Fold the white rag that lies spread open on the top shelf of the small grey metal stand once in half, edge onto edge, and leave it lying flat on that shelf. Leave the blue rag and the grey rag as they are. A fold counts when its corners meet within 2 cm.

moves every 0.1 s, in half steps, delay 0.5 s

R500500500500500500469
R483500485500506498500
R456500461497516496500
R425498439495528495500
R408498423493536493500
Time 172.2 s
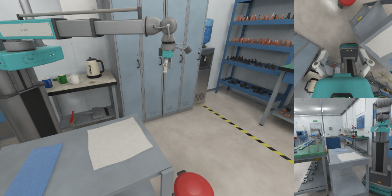C527 R522550419500600500464500407070e499501425

R396498410493540493500
R386498401493544493500
R381498398490546492500
R381496398490546492500
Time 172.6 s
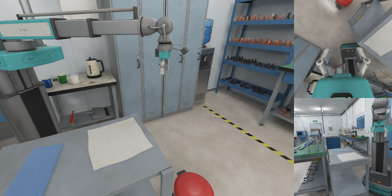C527 R516550413501600499456500410056e494501422

R386496403490544492500
R393496408491540494500
R406496420493536493500
R422498433493530495500
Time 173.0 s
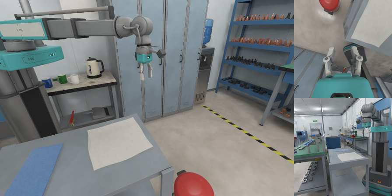C527 R493550394505600493431498428039e471501409

R449498455495520497500
R480498481
R498498498
hold
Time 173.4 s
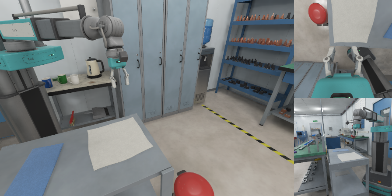C527 R469549374508598484412499453039e447501395

R500500500
R500504500
R500512500e502512500
R500522500e502524500
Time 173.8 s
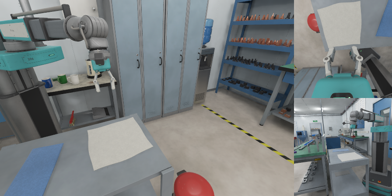C527 R460549366508598481407501464039e436501389

R500534500e502534500
R500546500e502542500
R500556500e504546497
R500558500e504546497
R500558500e502544500
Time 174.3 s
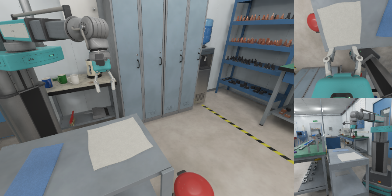C527 R460550366508598481407500464039e436502389

R500556500e502544500
R500558500e502544500
R500556500e502544500
R500556500e502544500
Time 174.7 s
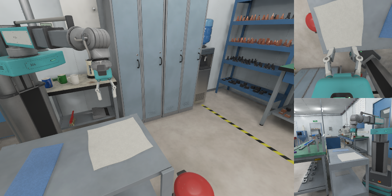C527 R460559366508598481407500464039e436511389

R500556500e502544500
R500556500e500544500
R500556500e500544500
R500558500e502544500
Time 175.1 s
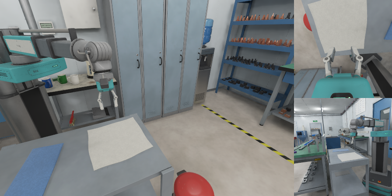C527 R461569366507598482407500464039e437521388

R500556500e502544500
R500556500e500544500
R500554500e500544502
R500548500e500544502
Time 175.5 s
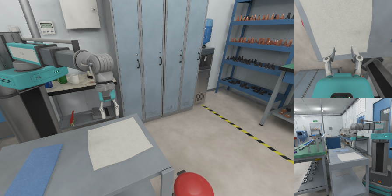C527 R461580366507598482407500464039e437533388

R498536500e499536504
R498518500e500518502
hold
hold
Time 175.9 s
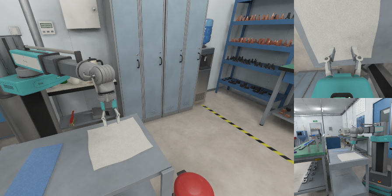C527 R461590366507598482407500464039e437543389

hold
hold
R500502500
hold
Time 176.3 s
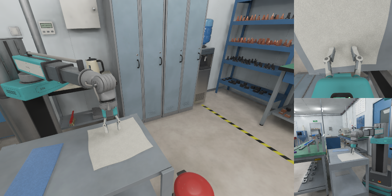C527 R460596366508598481407500464039e436548389

R500504500
R500504500
R500506500
R500508500
R500508500
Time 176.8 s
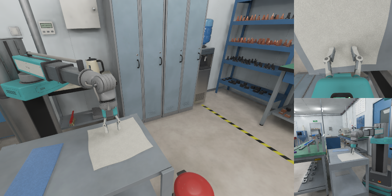C527 R460596366508598481407500464039e436548389

R500508500
R500508500
R500510500
R500510500
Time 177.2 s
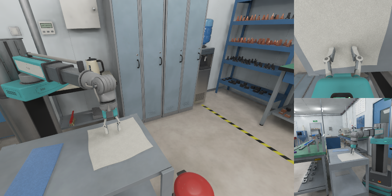C527 R460597366508598481407500464039e436549389

R500510500
R500500500e500500500
hold
hold
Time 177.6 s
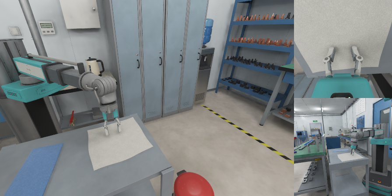C527 R461599366508598481407500464039e436551389

hold
hold
R500502500506498501500
R504502499511498504500
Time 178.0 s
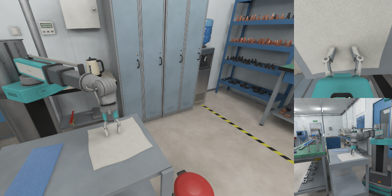C527 R460600366507598481407500464039e436553389

R520502507509500502500
R537502513504504499497
R546502518502506498500
R546502518500506498500
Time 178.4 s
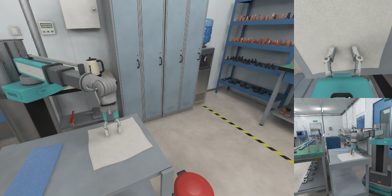C527 R460600366507598481407500464039e436552389

R530502511500504498500
R513502504
hold
R504502501502500498490
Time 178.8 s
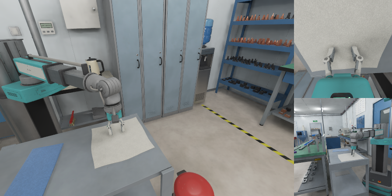C527 R466600368505599485406500465040e443552388

hold
R504502499501500496504
R506504499501500496506
R506504499
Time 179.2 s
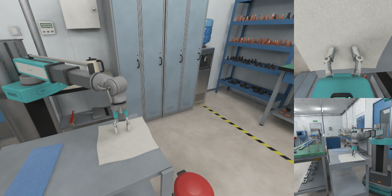C527 R469600370504599485406499467038e447552390

hold
R504502499502500498497
R504502499500492498500
R504502497500484498500
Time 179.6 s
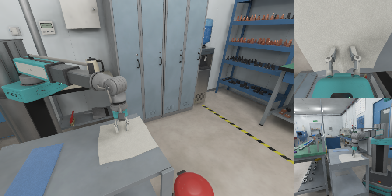C527 R469600370504599485406499467034e447552390

R502502498500480498500
R502502500500480498505
R500498502489486494500
R498492502475494488531
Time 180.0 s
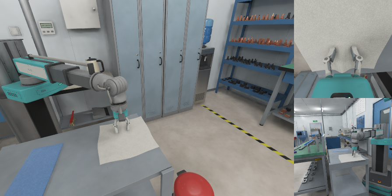C527 R470600370505599485406499465038e447552390

R497484505468498490500
R501480504467498496500
R517484495470498512500
R536486483473502529500
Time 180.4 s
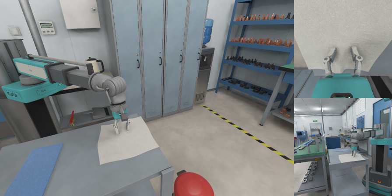C527 R470600369508599485411500454040e446552389

R569486465480508546500
R598480449485512560500
R620472437489518563500
R624464434493522560500
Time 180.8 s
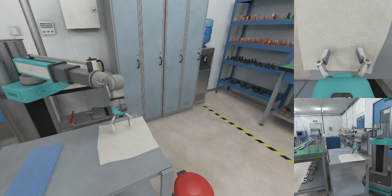C527 R470597370513592464412493453066e442552399

R605462444495520550500
R576466459497516537500
R539478479498510521500
hold
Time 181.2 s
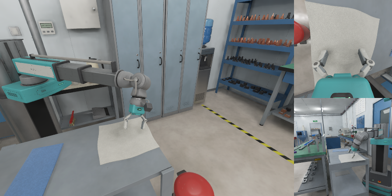C527 R486594361477585452419456461070e469552397

hold
hold
hold
hold
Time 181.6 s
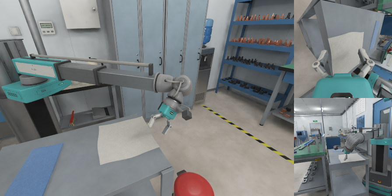C527 R507587351445570455433430473070e509552384

R484512501502494487469
R464526501503488471500
R441534501504486455500
R431536501504486444500
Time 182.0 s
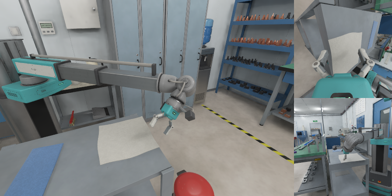C527 R507586350444569455434430474070e512552383

R429532501506490436500
R435524502510492435500
R451518499516496446500
R471514497523500459500
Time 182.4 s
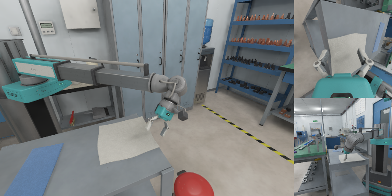C527 R502590351457577453427440469065e504552384

R489516498529502478500
R497516496533502494500
R501514496531500504500
R501510496526498509500
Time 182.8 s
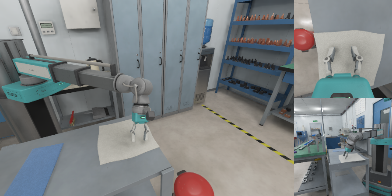C527 R488596351498590456410479461039e471552385

R504506501516492507500
R511504504507484503497
R513504506502480500500
R515502505498480498510
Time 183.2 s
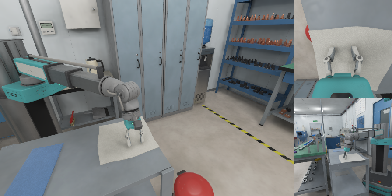C527 R485600350510597476408500461039e460552377

R511500504488486492505
R507494503479494486530
R498484502471498485500
R499480504466498492500
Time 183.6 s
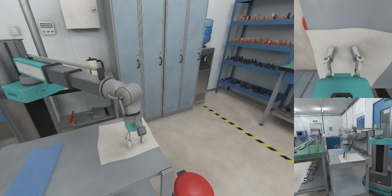C527 R486600351507599486412500452038e463552371

R507482505467500510500
R518486501471504528500
R538486499476510545500
R552478496480516559500
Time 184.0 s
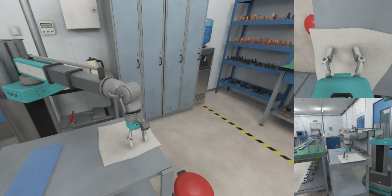C527 R488600351514596477415499447048e461552375

R564472494485522564500
R566464496491526561500
R556462496495526550500
R540464497497520537500
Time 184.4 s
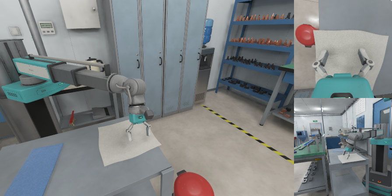C527 R492596352497589454417472451070e471552386

R520478498498510521500
hold
hold
R500500500500500500500
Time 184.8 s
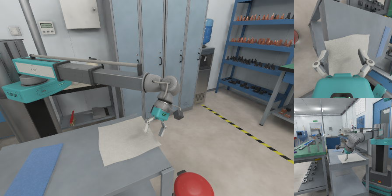C527 R504590351458576451429439466070e498553386

hold
R500510500e502510500
R498526500e500528500
R500544500e498540498
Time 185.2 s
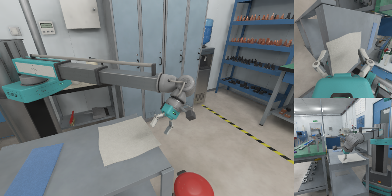C527 R507586350445569454435429472069e512552383

R500552500e500544498
R500550500e500546498
R500542500e502544500
R500528500e502532502
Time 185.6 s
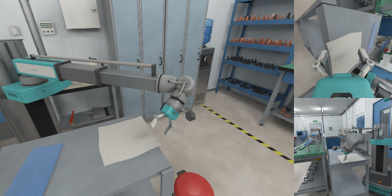C527 R507588350445569454435429472070e512553383

hold
hold
hold
hold
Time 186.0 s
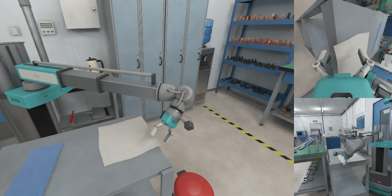C527 R507599350445570454435430472070e512565383

R500500500500500500483
hold
R500500498
hold
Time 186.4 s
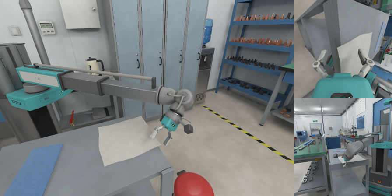C527 R507600350445569454435429472070e512566383

hold
hold
R500500500500500500460
R500500500500500500460
R498498500500500500460
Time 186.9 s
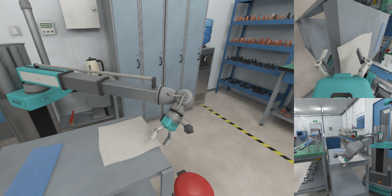C527 R507600350445569454435429472057e512566383

R498498500500500500460
R500500500500500500460
R500500500500500500466
hold
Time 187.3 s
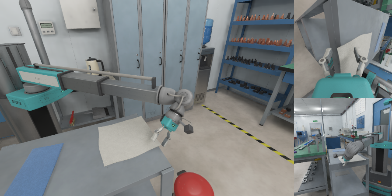C527 R507600350445569454435429472052e512566383

hold
hold
hold
hold
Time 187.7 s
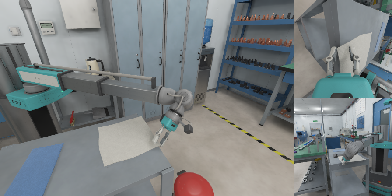C527 R507600350445569454435429472025e512566383

hold
R500500500
R500486500e500484498
R500468500e500466498
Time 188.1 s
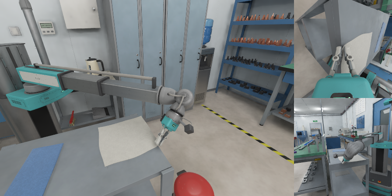C527 R508600350445569453435429472004e512566383

R500452500e500456500
R500448500e502454502
R500450500e502454500
R500458500e500458498
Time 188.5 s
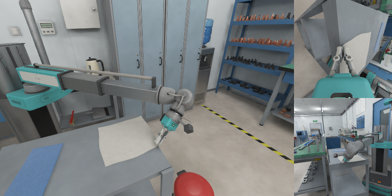C527 R507600350445569453435429472002e512566383

R500474500e500474498
R500492500
hold
hold
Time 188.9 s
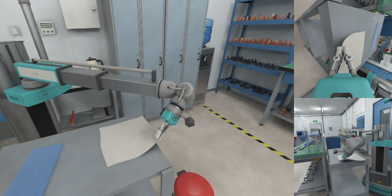C527 R507591350445569453435429472002e512558383

hold
R490512502492494479500
R480520502484488456500
R472514503478488447500
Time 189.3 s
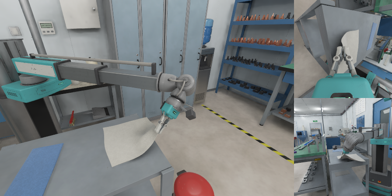C527 R507586350445569454435429472002e512552383

R474504505476490446500
R472496513474502448500
R465488521474516450500
R464482523475524452500
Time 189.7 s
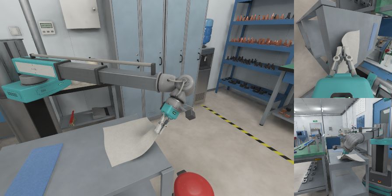C527 R507587350449571451432432472002e509552384

R462476523471526455500
R462466523468528457500
R461462521468528457500
R459474512478516457500
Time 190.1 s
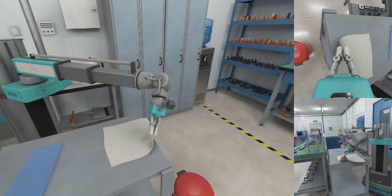C527 R501588352480574436412458478002e488552393

R455490500492498459500
R450508485509474460500
R447518477519458460500
R451516479524454465500
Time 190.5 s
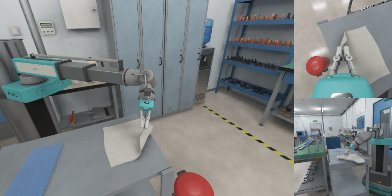C527 R493583357491564424401489502002e475552403

R458510481523458471500
R464508482524462475500
R464510482527468479500
R464510480531474480500
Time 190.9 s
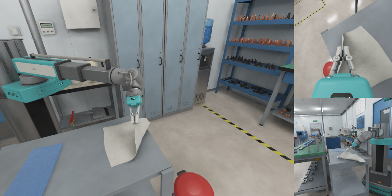C527 R482581356516560422403523498002e449552404

R464508480533476482500
R466504482535474481500
R466500482536474483500
R467494476536474483500
